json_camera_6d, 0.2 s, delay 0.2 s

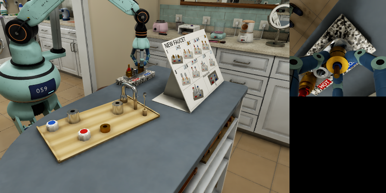R -22 -180 1194, -2 90 44, 92 19 -34, 30, tips 0 -23 146, 20 11 146, -20 11 146. Camera 1292, 0 -89 -45
{"arm": {"position": [-0.022, -0.180, 1.194], "rotation": [0.384, -0.399, 0.832, 0.923, 0.185, -0.337], "gripper": 0.030, "thumb": [0.000, -0.023, 0.146], "index": [0.020, 0.011, 0.146], "middle": [-0.020, 0.011, 0.146]}}

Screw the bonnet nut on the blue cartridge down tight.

{"arm": {"position": [-0.023, -0.180, 1.193], "rotation": [0.960, -0.105, 0.261, 0.281, 0.429, -0.858], "gripper": 0.015, "thumb": [0.000, -0.015, 0.143], "index": [0.009, 0.007, 0.141], "middle": [-0.010, 0.004, 0.141]}}
